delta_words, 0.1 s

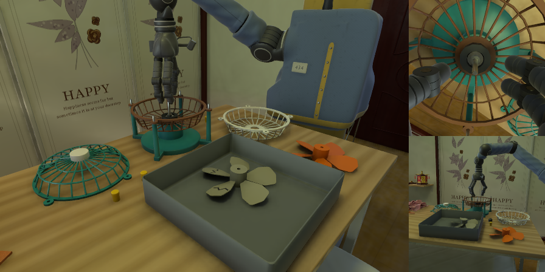R -109 215 775, 0 100 0, -15 0 -99, 62, tips 0 -42 177, 15 42 178, -15 41 178. Base. Camera 384, 0 43 90, 100 1 0

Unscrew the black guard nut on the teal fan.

R left 3 down 26 away 4 cw 2 open 1t500500500i500500500m500501500 B500500500
